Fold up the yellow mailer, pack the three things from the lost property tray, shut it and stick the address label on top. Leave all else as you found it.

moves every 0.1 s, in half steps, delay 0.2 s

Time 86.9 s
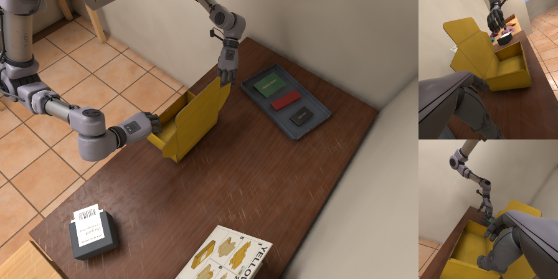C561 R455696365519590539573461556040t515519625i523575626m505574625r487574622l466575609e367662380 L524718440492599487509514599096t515512623i526396625m505394625r484394621l461402605e479655527

R492436461522504497500 L593510527508464496500
R492434461522502495500 L595510525508464496500
R492434460520502495500 L595510521508466496500
R492436460520504495500 L595510521508466496500
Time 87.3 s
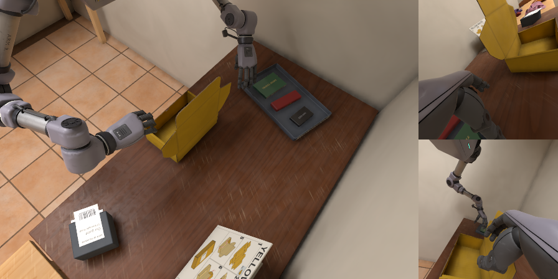C561 R454680358522582552573450548040t515519625i523575626m505574625r487574622l466575609e358650361 L545720446496599491482508598096t515512623i526396625m505394625r484394621l461401605e491651532

R492436458522504495500 L595512519508466496500
R492436458522502495500 L597512519508466496500
R490442455520502497500 L595514517508466496500
R492460461516502497500 L579514514508470496500
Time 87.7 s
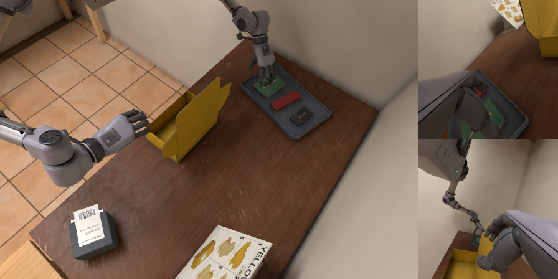C561 R452665350526572564572441537040t515519625i523575626m505574625r487574622l466575609e354637347 L566722451499600495458504591096t515512623i526396625m505394625r484394621l461401605e499651529

R494480470512502497500 L555514511506478498500
R497494484508502498500 L530508508504488498500
L510504503
hold
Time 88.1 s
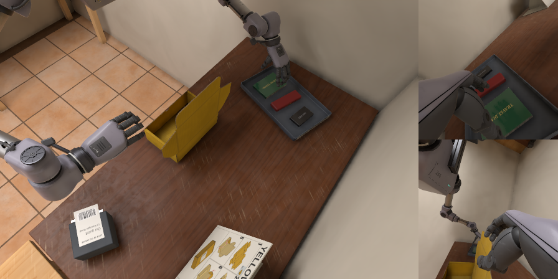C561 R451657343528564571571436530040t515519625i523575626m505574625r487574622l466575609e355631342 L581724454500600500441500581096t515512623i526396625m505394625r484394621l461401605e505655522

hold
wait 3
R502500500
hold
hold
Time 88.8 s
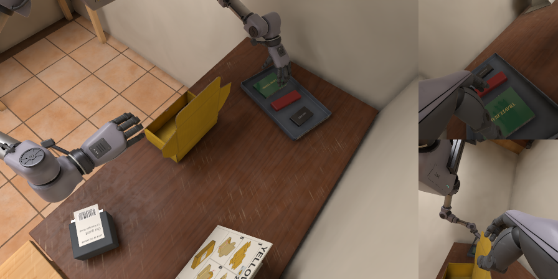C561 R451657343529564571571436529040t515519625i523575626m505574625r487574622l466575609e355631342 L581724454501600500441500581096t515512623i526396625m505394625r484394621l461401605e505655521

L500504500
L498522498
L498542498
L498550500500498502500
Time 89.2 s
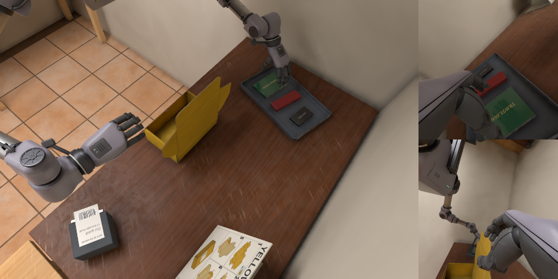C561 R451657343529564571571436529040t515519625i523575626m505574625r487574622l466575609e355632342 L581725454501600500441500581096t515512623i526396625m505394625r484394621l461401605e505655521

L500546500
L502538500
L500532500
L500522500
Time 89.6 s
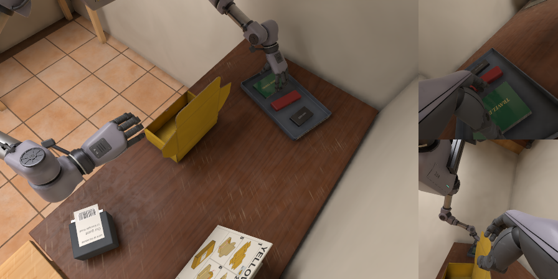C561 R451657343529564571571436529040t515519625i523575626m505574625r487574622l466575609e355632342 L581734453500600500440500580096t515512623i526396625m505394625r484394621l461401605e503660515

L500514500
L500508500
L500504502
hold
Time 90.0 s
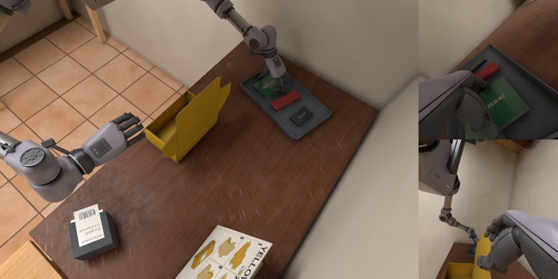C561 R451657343529564571571436529040t515519625i523575626m505574625r487574622l466575609e355632342 L581740453500600500440500580096t515512623i526396625m505394625r484394621l461400604e503661511

hold
L500504502502500500500t500495501i500502500m500502500r500503500l501502501
Lt500492501i499506500m500506500r501506500l501505502
Li500502500m500509500r501509500l501505502
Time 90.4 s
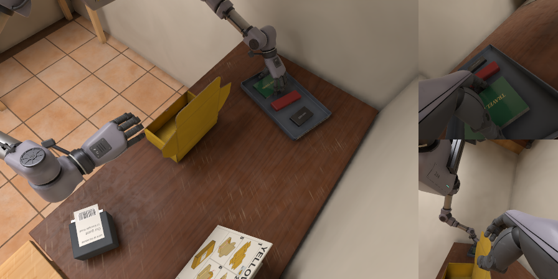C561 R451658343529564571571436529040t515519625i523575626m505574625r487574622l466575609e355632342 L581740453500600500440501580096t515512623i526396625m505394625r484394621l461400604e503661511

L498502502t500495501i500498500m500512501r501506500l501504502
Lt500496502i500501501m500501501l499498499
Lt500489504i500507502m500501501r500503501
Lt500481504i499512503m500503501r500504501
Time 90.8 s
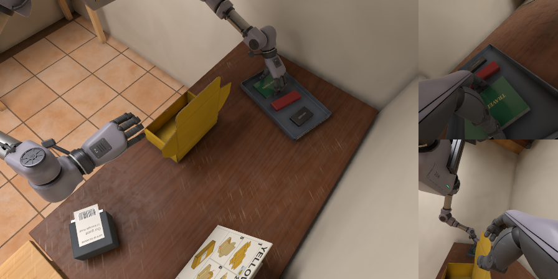C561 R451657343529564571571436529040t515519625i523575626m505574625r487574622l466575609e355632342 L581740453501600500440501580093t515507623i526397625m505400625r485402621l463409608e503661511

Lt500479503i499512502m500505501r500505501
L498502500t500480502m500506501
L498492500i499512502
L498478500
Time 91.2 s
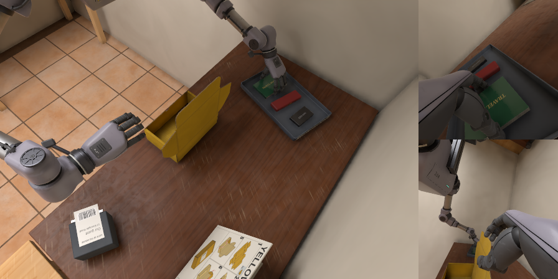C561 R451657343529564571571436529040t515519625i523575626m505574625r487574622l466575609e355632342 L581740453501600500440501580087t515503626i525400626m505400625r485402622l462408608e502661511

L500452500
L502438500
L500458500
L500484500
